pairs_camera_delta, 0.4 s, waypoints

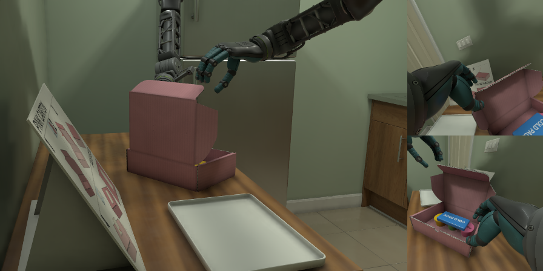R -110 -48 1253, 23 94 -24, -50 -9 -86, 50, tips 15 14 124, 21 79 125, 4 79 125, -13 80 122. L 16 -130 1014, -56 82 9, 64 36 68, 50, tips 15 -14 124, 21 -80 126, 4 -79 126, -12 -80 121. Base. Camera 365, 2 -97 -23

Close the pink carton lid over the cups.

R: position x=-86 y=-65 z=-27 rotation rx=+4.4 ry=-9.7 rz=-10.0 grip=+1 thumb thumb_x=+0 thumb_y=+0 thumb_z=+0 index index_x=+0 index_y=+0 index_z=+0 middle middle_x=+1 middle_y=+0 middle_z=+0 ring ring_x=+0 ring_y=+0 ring_z=+0 | L: position x=-3 y=+26 z=-40 rotation rx=+15.5 ry=+12.4 rz=-2.5 grip=+1 thumb thumb_x=+0 thumb_y=+0 thumb_z=+0 middle middle_x=+0 middle_y=-1 middle_z=-1 ring ring_x=+0 ring_y=+0 ring_z=+0 | base forward=+0 left=+0 turn_left=+0.0
